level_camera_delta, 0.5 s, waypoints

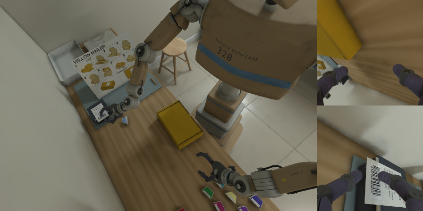R -437 856 398, -86 49 -13, -46 -64 61, 24, tips 0 -21 146, 0 20 147. L 105 838 117, -57 71 42, 5 53 -84, 69, tips 0 43 146, 0 -42 146. Base. Camera 950, -10 88 47, 99 11 0

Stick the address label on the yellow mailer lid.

R493501508500500500489t500507500i500493500 L500500500500500500501t500500500i500500500 B500500500
